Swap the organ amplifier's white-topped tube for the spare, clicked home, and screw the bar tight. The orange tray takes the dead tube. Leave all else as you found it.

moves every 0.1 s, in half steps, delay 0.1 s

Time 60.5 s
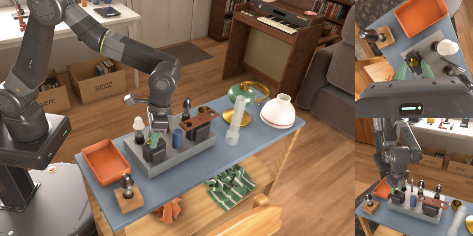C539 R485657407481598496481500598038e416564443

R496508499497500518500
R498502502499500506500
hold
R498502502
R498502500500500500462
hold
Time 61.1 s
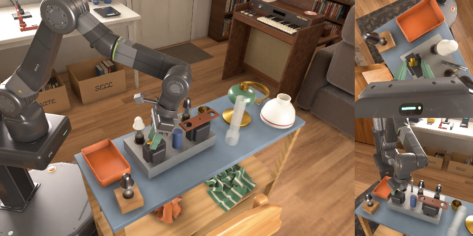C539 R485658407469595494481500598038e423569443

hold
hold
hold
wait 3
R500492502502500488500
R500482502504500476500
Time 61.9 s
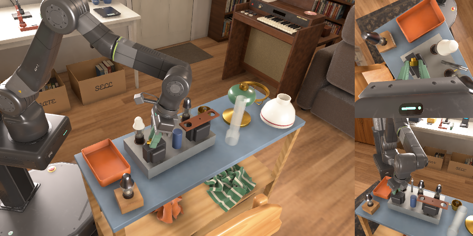C539 R485658407469595494481500598024e423569443

R498484500506500467500
R500494500509500459500
R500498500510500455500
R500498502508500455500
R502498502508500457500
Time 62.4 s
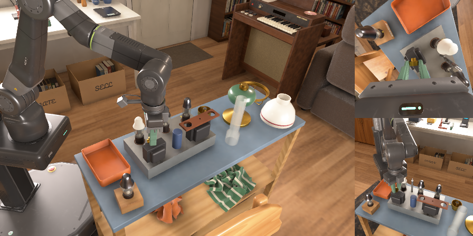C539 R486655407502600500481500598024e408559443

R502498502510500457500
R500498500510500457500
R500498502510500457500
R500498502510500457500
R500500502510500457500
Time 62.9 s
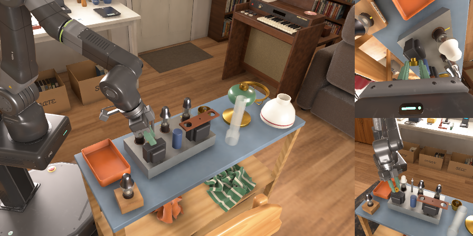C539 R486655407542590508481500598024e394553443

R498500502508500457500
R498500502508498457500
R498498502510498457500
R500498502510498457500
R499498504510498455500
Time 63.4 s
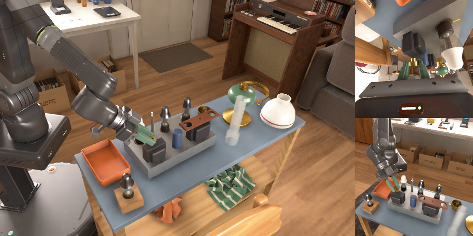C539 R486655407575565514481500598024e388551438

R501498504510498455500
R502502502509500463500
R500506500507500471500
R498512502503498482500
R498514502501498494516
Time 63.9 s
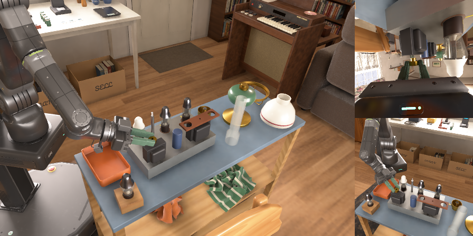C539 R487655407593534517482500598024e392556426

R499510504
hold
hold
hold
hold
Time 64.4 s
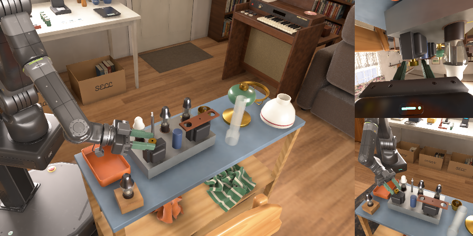C539 R487656407593531518481500598040e394557424

R498478502500502502500
R497454504499504506516
R492450511496514520500
R490460512496526534500
R488470510496526532500
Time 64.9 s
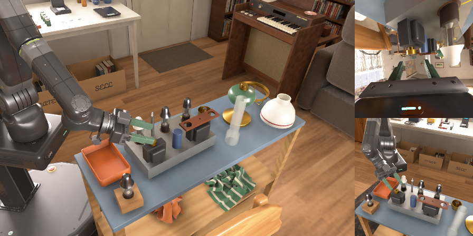C539 R486648409590542511488499599056e387552433

R491482505498520524500
R493490503498518522500
R493492505498518520500
R493490507501516518500
R493490507502516521500
